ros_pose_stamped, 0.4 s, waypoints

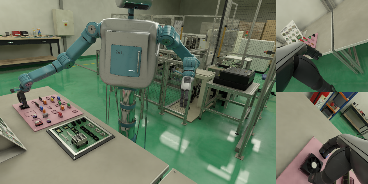R 240 -709 39, -1 0 -100, -50 -87 1, 61, tips 15 9 124, 23 85 125, 6 85 125. L 257 376 229, 0 0 -100, -100 0 0, 96, tips 15 12 123, 21 -106 124, 4 -106 125. Base. Camera 1157 281 622, -91 -16 -38, -20 98 6
right_pose: {position: {x: 0.2403, y: -0.7088, z: 0.0390}, orientation: {x: 0.966, y: -0.260, z: -0.002, w: 0.003}}
right_gripper: {position: 0.0614}
right_thumb: {thumb_x: 0.0152, thumb_y: 0.0086, thumb_z: 0.1244}
right_index: {index_x: 0.0234, index_y: 0.0849, index_z: 0.1250}
right_middle: {middle_x: 0.0061, middle_y: 0.0851, middle_z: 0.1251}
left_pose: {position: {x: 0.2566, y: 0.3762, z: 0.2294}, orientation: {x: 0.707, y: -0.707, z: 0.000, w: 0.001}}
left_gripper: {position: 0.0960}
left_thumb: {thumb_x: 0.0151, thumb_y: 0.0120, thumb_z: 0.1231}
left_index: {index_x: 0.0212, index_y: -0.1056, index_z: 0.1242}
left_middle: {middle_x: 0.0041, middle_y: -0.1062, middle_z: 0.1253}
base: {forward: 0.0000, left: 0.0000, turn_left: 0.000}

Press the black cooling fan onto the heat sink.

right_pose: {position: {x: 0.2409, y: -0.7087, z: 0.0341}, orientation: {x: 0.966, y: -0.258, z: -0.002, w: 0.006}}
right_gripper: {position: 0.0611}
right_thumb: {thumb_x: 0.0151, thumb_y: 0.0092, thumb_z: 0.1244}
right_index: {index_x: 0.0233, index_y: 0.0855, index_z: 0.1249}
right_middle: {middle_x: 0.0060, middle_y: 0.0857, middle_z: 0.1251}
left_pose: {position: {x: 0.2560, y: 0.3761, z: 0.2295}, orientation: {x: 0.707, y: -0.707, z: 0.000, w: 0.000}}
base: {forward: -0.0005, left: 0.0003, turn_left: 0.000}
